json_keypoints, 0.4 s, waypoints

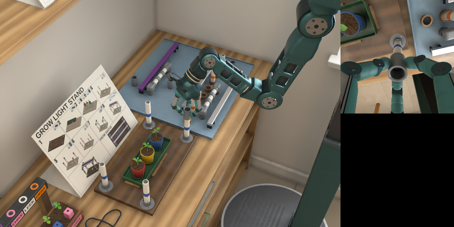R 423 154 176, 1 1 -100, -68 -73 -1, 24, tips 0 -20 151, 18 11 152, -17 10 152. Base. Camera -64 1197 1327, 33 -62 -71, -88 -47 0
{"arm": {"points": [422.1, 153.6, 296.2, 437.9, 170.7, 176.4, 407.6, 138.1, 176.1], "thumb": [0.0, -20.4, 151.4], "index": [18.2, 10.5, 151.8], "middle": [-17.5, 10.1, 151.8]}, "base": [0.0, 0.0, 0.000]}

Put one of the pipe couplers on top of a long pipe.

{"arm": {"points": [421.9, 153.5, 287.0, 432.8, 165.3, 167.1, 412.5, 143.4, 166.8], "thumb": [0.0, -12.0, 147.6], "index": [4.5, 3.3, 145.0], "middle": [-4.5, 4.1, 145.8]}}
